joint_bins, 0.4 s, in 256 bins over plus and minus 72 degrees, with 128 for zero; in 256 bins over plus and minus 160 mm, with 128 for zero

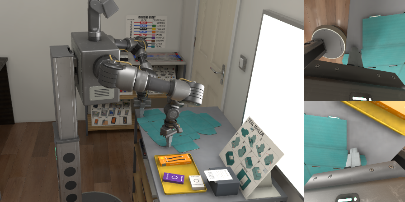R joints 78 18 -118 103 -62 -18 57, 426 -153 815, 0 -2 -100, -90 -44 1, 0. L joints 80 27 -124 113 -58 -23 68, 386 219 815, -1 2 -100, 97 -24 -1, 0. Torso joints 819. Base. Camera -245 -1581 1821, 33 84 -43, 94 -34 5

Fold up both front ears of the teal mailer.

126 141 132 138 139 125 123 0 128 141 131 131 141 131 107 0 128 128 128 128
